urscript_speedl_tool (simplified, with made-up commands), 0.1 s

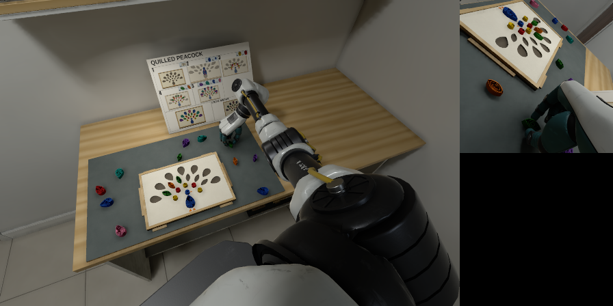R 8 674 561, 0 100 0, -91 0 -42, 6, tips 15 31 124, 16 61 125, 7 43 74, -10 40 66, -21 39 60. Base. Head -40 52. Camera 700, 1 80 60, 100 -1 0

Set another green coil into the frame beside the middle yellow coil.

speedl(in_tool([0.000, 0.000, 0.000, 0.00, 0.00, 0.00]), a=5)
rq_move(253)
set_thumb([0.000, 0.000, 0.000])
set_index([0.000, -0.014, 0.001])
set_middle([0.000, 0.000, 0.000])
set_ring([0.000, 0.000, 0.000])
set_little([0.000, 0.000, 0.000])
set_base([0.000, 0.000, 0.00])
set_head([0.00, 0.00])
